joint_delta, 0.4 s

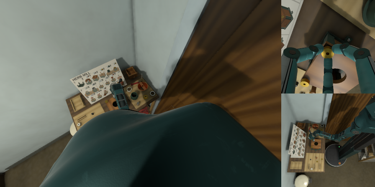R joints 12 12 86 11 -57 162, 524 -73 910, 5 -1 -100, -100 -5 -5, 20, tips 0 -19 152, 15 9 152, -16 9 152. Torso joints 828. Base. Camera 83 -34 1702, 38 -25 -89, -55 -84 0

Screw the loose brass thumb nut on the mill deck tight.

R520508493595464343508t500496499i504503499m496503499 B500500500
